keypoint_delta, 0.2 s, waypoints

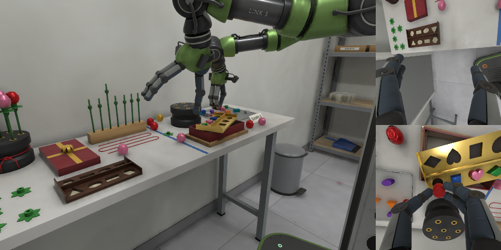R 126 226 965, -2 100 -2, -55 -3 -83, 18, tips 0 -19 145, 12 17 146, -12 16 147. L -35 124 570, -44 90 1, 78 38 49, 126, tips 0 75 145, 12 -74 147, -12 -74 147. Base. Camera 334, 0 31 95, 100 1 0

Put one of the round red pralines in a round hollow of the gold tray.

R501503500496500482501500518t500505498i500496499m500496499 L500500500 B500500500
